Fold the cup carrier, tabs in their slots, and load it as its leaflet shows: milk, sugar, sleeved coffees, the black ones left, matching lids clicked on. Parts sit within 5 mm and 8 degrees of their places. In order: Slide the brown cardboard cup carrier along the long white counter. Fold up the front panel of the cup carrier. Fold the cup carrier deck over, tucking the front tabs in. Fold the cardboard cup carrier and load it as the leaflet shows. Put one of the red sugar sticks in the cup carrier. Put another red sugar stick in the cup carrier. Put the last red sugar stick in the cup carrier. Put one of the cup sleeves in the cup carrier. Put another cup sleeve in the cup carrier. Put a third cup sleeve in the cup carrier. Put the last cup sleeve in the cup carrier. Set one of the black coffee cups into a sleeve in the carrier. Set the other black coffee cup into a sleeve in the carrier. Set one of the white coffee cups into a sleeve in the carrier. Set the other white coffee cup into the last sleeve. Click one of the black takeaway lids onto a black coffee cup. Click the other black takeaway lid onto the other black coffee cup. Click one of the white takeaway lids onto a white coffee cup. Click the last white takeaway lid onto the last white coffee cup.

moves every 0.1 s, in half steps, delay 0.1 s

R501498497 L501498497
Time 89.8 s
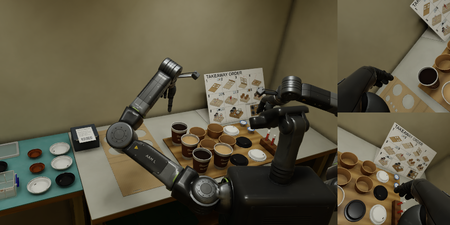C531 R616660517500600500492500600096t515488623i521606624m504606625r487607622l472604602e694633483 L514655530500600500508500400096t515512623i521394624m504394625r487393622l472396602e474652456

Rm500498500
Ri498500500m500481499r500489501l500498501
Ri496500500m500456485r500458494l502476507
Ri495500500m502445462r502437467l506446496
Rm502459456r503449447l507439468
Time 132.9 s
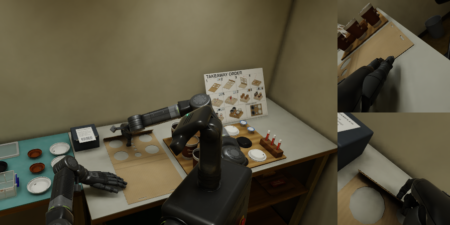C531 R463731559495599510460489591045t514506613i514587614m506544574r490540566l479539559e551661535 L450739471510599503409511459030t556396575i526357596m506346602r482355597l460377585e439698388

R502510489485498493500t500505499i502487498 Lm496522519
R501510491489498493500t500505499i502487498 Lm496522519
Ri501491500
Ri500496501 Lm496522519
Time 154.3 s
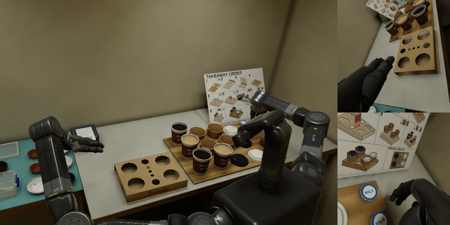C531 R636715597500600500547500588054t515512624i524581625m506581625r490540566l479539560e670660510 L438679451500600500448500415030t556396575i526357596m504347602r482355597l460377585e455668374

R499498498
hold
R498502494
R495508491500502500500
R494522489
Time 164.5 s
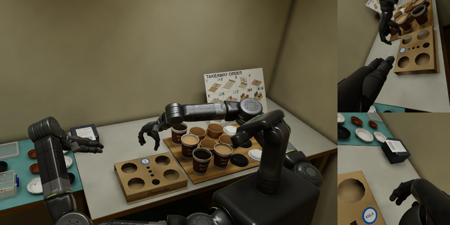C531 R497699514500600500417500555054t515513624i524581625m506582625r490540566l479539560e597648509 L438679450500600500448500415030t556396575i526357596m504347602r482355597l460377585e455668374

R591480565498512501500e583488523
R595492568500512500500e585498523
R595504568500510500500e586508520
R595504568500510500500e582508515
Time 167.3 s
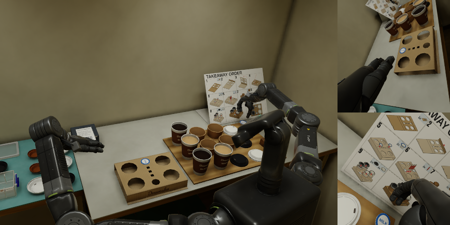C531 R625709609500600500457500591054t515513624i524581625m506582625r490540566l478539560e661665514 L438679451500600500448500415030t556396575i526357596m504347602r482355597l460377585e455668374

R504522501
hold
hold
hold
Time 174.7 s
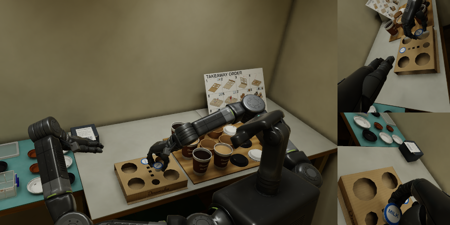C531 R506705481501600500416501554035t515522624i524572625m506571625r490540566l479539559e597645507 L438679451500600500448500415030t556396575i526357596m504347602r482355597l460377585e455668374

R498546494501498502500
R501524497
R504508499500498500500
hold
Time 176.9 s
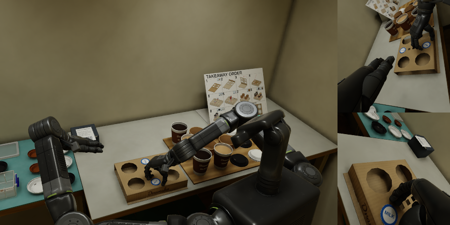C531 R505719479500600500415500552052t515513624i524580625m506580625r490540566l479539559e592653508 L438679451500600500448500415030t556396575i526357596m504347602r482355597l460377585e455668374

R502454499
R502448499e507472495
R502458499e504474494
hold
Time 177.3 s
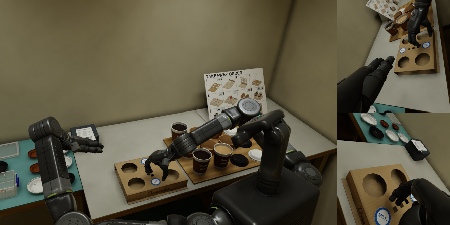C531 R505711479500600500415500552052t515513624i524580625m506580625r490540566l479539559e593649507 L438679451500600500447500415030t556396575i526357596m504347602r482355597l460377585e455668374

hold
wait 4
R504498501
hold
R504498501
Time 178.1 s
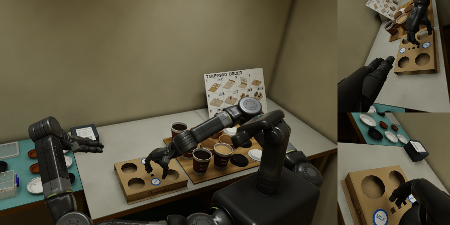C531 R505710479500600500415500552052t515513624i524580625m506580625r490540566l479539559e594647507 L438679451500600500447500415030t556396575i526357596m504347602r482355597l460377585e455668374

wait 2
Ri500502500m500499500
Rt500494501i498508501m499490497
Rt500485501i495517501m499471479
Rt500479499i494518499m500466460
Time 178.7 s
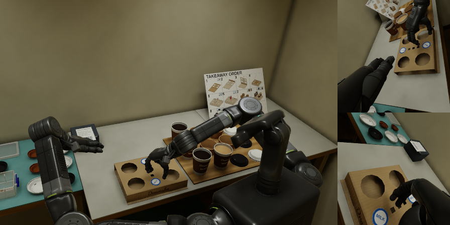C531 R506710479500600500415500552055t515510625i523585626m505574623r490540566l479539559e594647507 L438679451500600500448500415030t556396575i526357596m504347602r482355597l460377585e455668374

Rt500481498i494517497m501478460
Ri496510497m501491474
Rm501499488
Ri499500500m500499494
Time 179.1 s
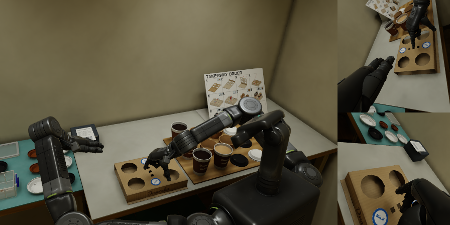C531 R506710479500600500415500552071t515489623i516605624m506544579r490540566l479539559e594647507 L438679451500600500448500415030t556396575i526357596m504347602r482355597l460377585e455668374

Rm500500496
hold
hold
hold
R509480501
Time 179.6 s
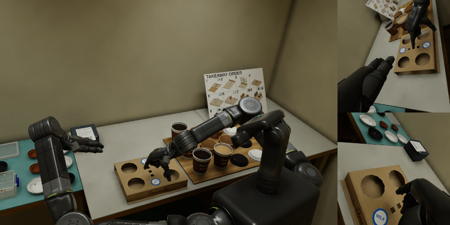C531 R506710479500600500415500552072t515488623i515605624m506544574r490540566l479539559e594647507 L438679451500600500448500415030t556396575i526357596m504347602r482355597l460377585e455668374

R517462507t500508502i500497501
R538452516500496500500t500513501i500492501
R560454525500492500500t500516501i500489501
R581460535500490500500t500512500i500488500e591484529
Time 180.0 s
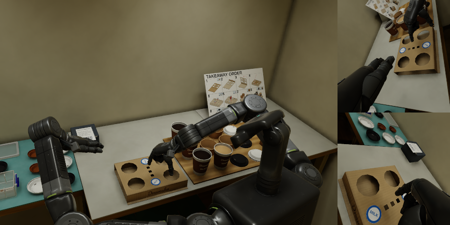C531 R510703481500600500414500551059t515498625i515599625m506544574r490540566l479539559e598645508 L438679451500600500447500415030t556396575i526357596m504347602r482355597l460377585e455668374

R594470543500488500500t500511500i500487500e609494531
R601480544500486500500t500513500i500487500e618500525
R604488545500486500500t500513500i500487500
R604490545499486498500t500511500i500488500
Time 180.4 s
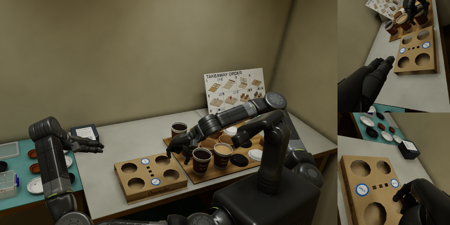C531 R529698490500600501410499543035t515513625i515583625m506544574r490540566l479539559e620643514 L438679451500600500447500415030t556396575i526357596m504347602r482355597l460377585e455668374

R606492545497486499500t500501500i500496500
R606492545499486498500t501508499i501490499m500500499r500500499l500500499
R604492545500486500500t500499500i500499500m500499500r499500500l499500500e625528482
R604490545500486500500t500503500i500496500m500500501
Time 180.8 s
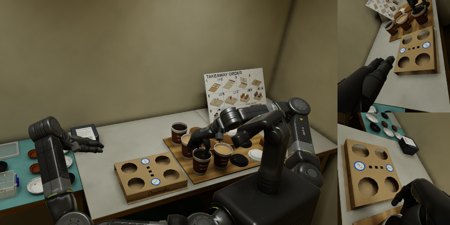C531 R550696499500600501406500534021t515521624i516572625m506544574r490540566l479539559e646649516 L438679451500600500448500415030t556396575i526357596m504347602r482355597l460377585e455668374

R604490545499486498500t500509498i500491498m500500499r500500499
R604492545499486498500t502526492i503475492m500500497r500500497l501501498
R604492547499486498500t500502500i500499500m500501500r501500500l501500500
R604492547500486500500t499492502i498509503m500500502r500500501
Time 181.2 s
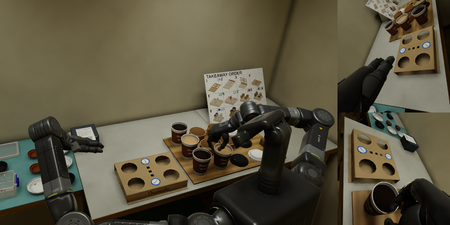C531 R571695508500600500403500524000t516537620i517556621m506543572r490540564l479539558e670656509 L438679451500600500448500415030t556396575i526357596m504347602r482355597l460377585e455668374

R604492545500486500500m500500502
R604490545500486500500
R602490546499486498500i500502500
R604492545501486497500
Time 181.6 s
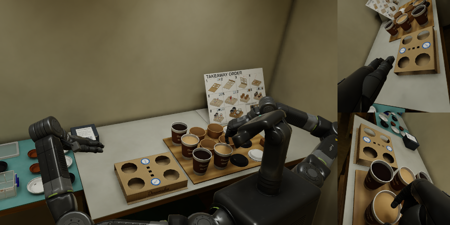C531 R592693518499600500401499515018t515524624i515570626m506544574r490540566l479539559e687664498 L438679451500600500448500415030t556396575i526357596m504347602r482355597l460377585e455668374

R604492545501486497500
R604492545500486500500
R602492546500486500500
R602492546499486498500
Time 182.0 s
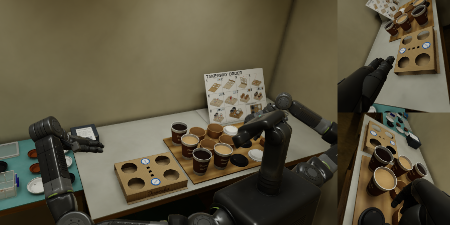C531 R613692528499600500400499505019t515523624i515570625m506544574r490540566l479539559e696669489 L438679451500600500448500415030t556396575i526357596m504347602r482355597l460377585e455668374

R601490544501486497500
R602490546499486498500
R602494546499486498500
R602498546499486498500
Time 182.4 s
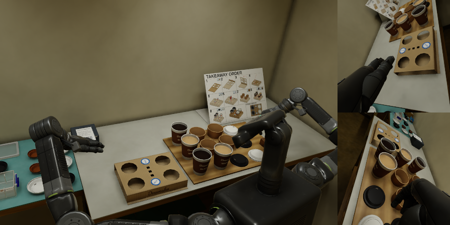C531 R633690537499600500400499496019t515523624i515570625m506543574r490540566l479539559e699671484 L438679451500600500448500415030t556396575i526357596m504347602r482355597l460377585e455668374

R601502544502486499500
R589514540502488499500
R574526533501490497500
R546532522
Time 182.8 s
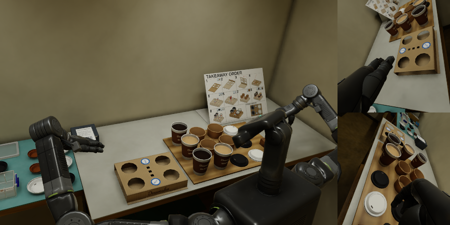C531 R653692546499600500401499487019t515523624i515570625m506543574r490540566l479539559e699671485 L439679451500600500448500415030t556396575i526357596m504347602r482355597l460377585e455668374

R524532513499496498500
R508520504
R502506499
hold
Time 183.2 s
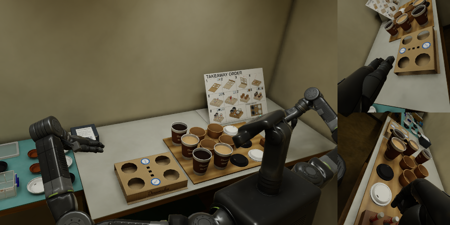C531 R658698548500600500401500484019t515523624i515570625m506543574r490540566l479539559e698671485 L439679451500600500448500415030t556396575i526357596m504347602r482355597l460377585e455668374

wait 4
R497498499
R496498499
hold
hold
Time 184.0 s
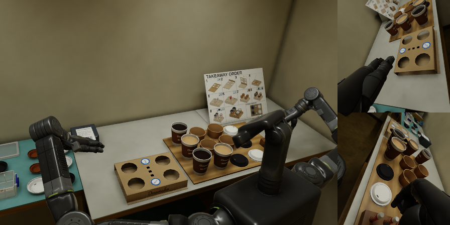C531 R657698548500600500401500484019t515523624i515570625m506543574r490540566l479539559e698671485 L439679451500600500448500415030t556396575i526357596m504347602r482355597l460377585e455668374

hold
R496518495
R493540492
R495550491
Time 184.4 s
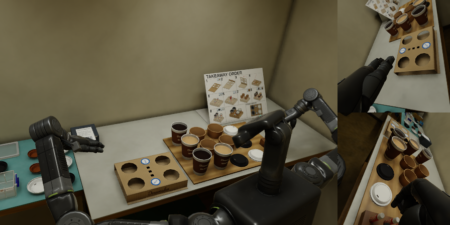C531 R657700548500600500401500484019t515523624i515570625m506543574r490540566l479539559e699671485 L439679451500600500448500415030t556396575i526357596m504347602r482355597l460377585e455668374

R499542496
R499530498
R499520498
hold
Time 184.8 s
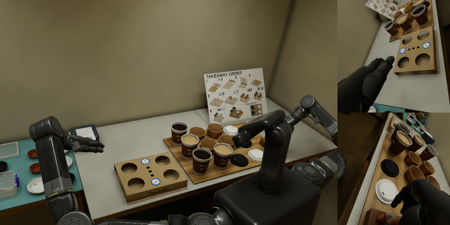C531 R656709547500600500401500484019t515523624i515570625m506543574r490540566l479539559e700672483 L439679451500600500448500415030t556396575i526357596m504347602r482355597l460377585e455668374

hold
hold
Rt500505500i499495500
hold
Ri500495500
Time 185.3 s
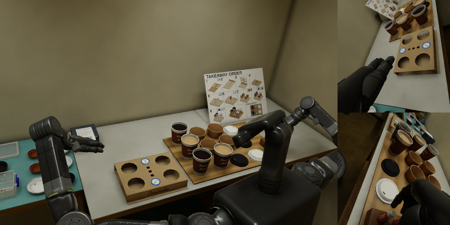C531 R656709547500600500401500484015t515526624i515568625m506543574r490540566l479539559e700672483 L439679451500600500448500415030t556396575i526357596m504347602r482355597l460377585e455668374

Rt500504500i501494500
Ri501495500
Rt500503500i500495500
Rt500503500i500495500
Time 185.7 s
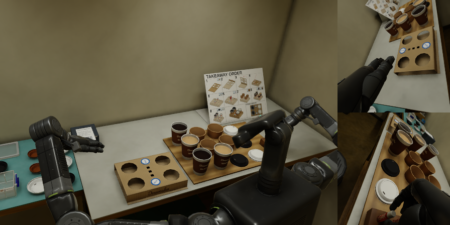C531 R656709547500600500401500484007t515530624i516562626m506543574r490540566l479539559e700672483 L439679451500600500448500415030t556396575i526357596m504347602r482355597l460377585e455668374

Rt500504500i500495500
Rt500504500i501494500
Rt500504500i501494500
Rt500503499i501495498
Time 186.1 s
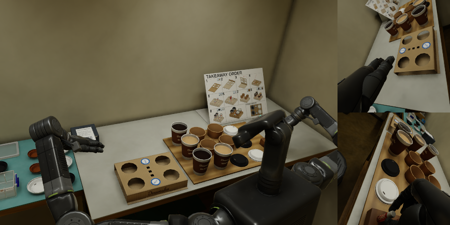C531 R656709547500600500401500484002t515533625i516557626m506543574r490540566l479539559e700672483 L439679451500600500448500415030t556396575i526357596m504347602r482355597l460377585e455668374

Rt501510497i502490496m500500497r500501498l500500498
Rt502517494i503484493r500500497
Rt502517494m500500497l501500497
Rt502518494i502483493m500500497r500500497
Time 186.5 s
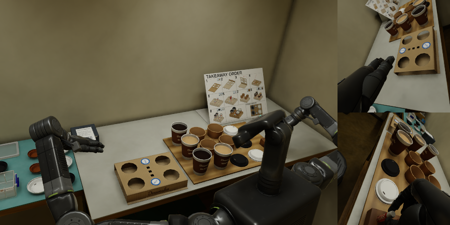C531 R656709547500600500401500484000t515534624i517556626m506543571r490540564l479539558e700672483 L439679451500600500448500415030t556396575i526357596m504347602r482355597l460377585e455668374

Rt502517494m500500497r500500497l501501497
R499490498m500500497
R499478498m500500497r500500497l500500498
R500462500m500500497l500500498
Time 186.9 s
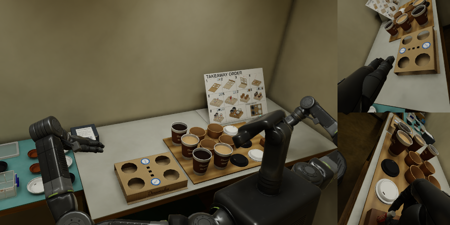C531 R656708547500600500401500484000t515535624i516556625m506544568r490540560l479540554e700672483 L439679451500600500448500415030t556396575i526357596m504347602r482355597l460377585e455668374

R500446500
R499450498m500500497r500501498l500501498
R499472498
hold
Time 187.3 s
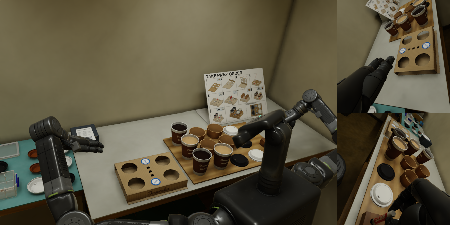C531 R656700547500600500401500484000t515535624i516556625m506544565r490540558l479540552e699671484 L439679451500600500448500415030t556396575i526357596m504347602r482355597l460377585e455668374

Rt503517494m500501498r500501499l500501499
hold
R499494498
R499478498r499501499
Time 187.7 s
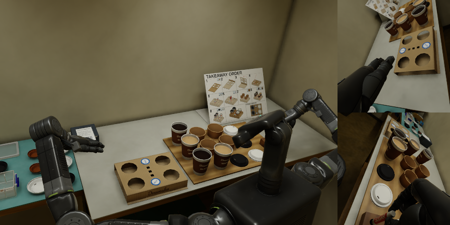C531 R656699547500600500401500484001t515535624i516556625m506545563r490541557l478541551e699671484 L439679451500600500448500415030t556396575i526357596m504347602r482355597l460377585e455668374

R497460497
R487438494
R476422492
R454414485503500503500
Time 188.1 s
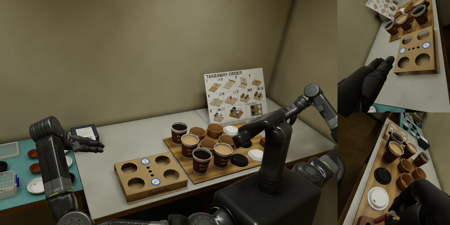C531 R655690547500600500401500484001t515535624i516556625m506545563r490542556l478541551e698670486 L439679451500600500448500415030t556396575i526357596m504347602r482355597l460377585e455668374

R432424476504498505500
R412444468502498506500
R400466466502500506500
R394484466503500508500
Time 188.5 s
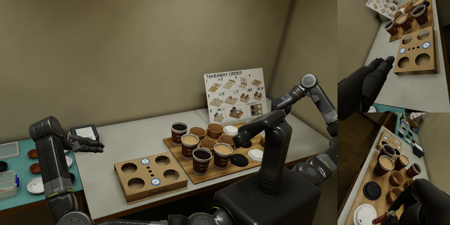C531 R640677542497600502401497483001t515535624i516556625m506545563r490542556l478541551e695668490 L439679451500600500448500415030t556396575i526357596m504347602r482355597l460377585e455668374

R392496465503498508500
R393502464501498508500
R393502464503500508500e485492518
R393500464503500509500e482486519 Le499496498
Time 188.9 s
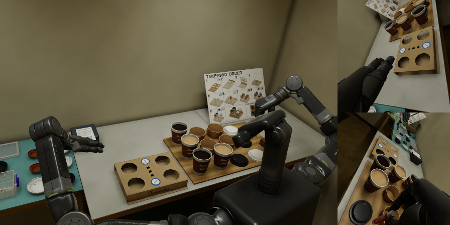C531 R618676535492600503402493483001t515535624i516556625m506545563r490542556l478541551e692667493 L438679451500600500448500415030t556396575i526357596m504347602r482355597l460377585e455668374

R392502465503500509500
R392502465503500508500
R393502464503500508500
R393502464503498509500
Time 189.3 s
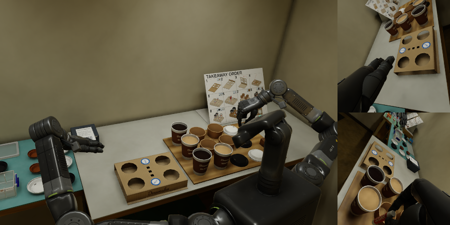C531 R595677528488599506402489482001t515535624i516556625m506545563r490542556l478541551e686665499 L438679451500600500448500415030t556396575i526357596m504347602r482355597l460377585e455668374

R393502464503498509500e452486537
R394500466503500508500e446478539
R394500466503500508500
R393502464503500508500
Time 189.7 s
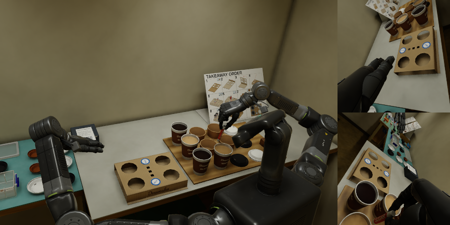C531 R573677521483598507403485481001t515535624i516556625m506545563r490542556l478541551e676662506 L438679451500600500447500415030t556396575i526357596m504347602r482355597l460377585e456668374

R393502464503500509500
R393502464503500509500e426482531
R396502465503500508500e420480527
R396500465503500508500e413476523
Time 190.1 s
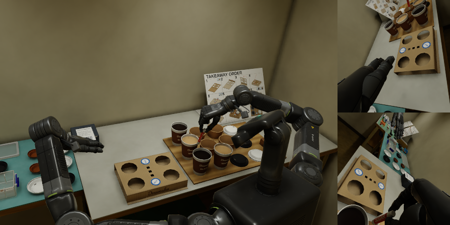C531 R551678514478597509404480481001t515535624i516556625m506545563r490542556l478541551e661658513 L438679451500600500447500415030t556396575i526357596m504347602r482355597l460377585e455668374

R394500466505498509500
R394502466505498509500
R394502466503500508500
R397512467503500508500e408488504
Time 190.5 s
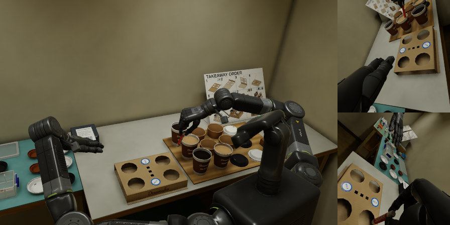C531 R528679507473596511405476479001t515535624i516556625m506545563r490542556l478541551e642654518 L438679451500600500448500415030t556396575i526357596m504347602r482355597l460377585e455668374

R401524468503500508500
R411542471503500509500
R423564477503500509500
R446576486505500507500
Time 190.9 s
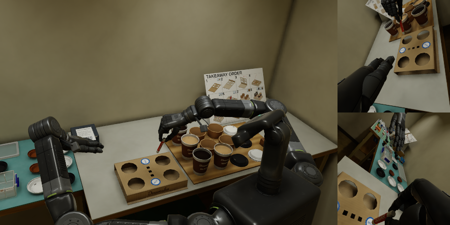C531 R508685501469594512407472478001t515535624i516556625m506545563r490542556l478541551e624653518 L438679450500600500448500415030t556396575i526357596m504347602r482355597l460377585e456667374

R469578492504500505500e471534502
R488566496502500506500e486530503
R499548498
R502522499
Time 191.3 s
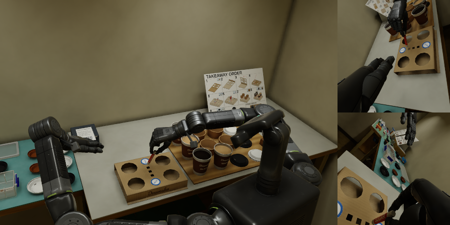C531 R501700499466593513408469478001t515535624i516556625m506545563r490542556l478541551e616660518 L438679451500600500448500415030t556396575i526357596m504347602r482355597l460377585e455668374

R503508501
hold
hold
Rt504517494r500501500
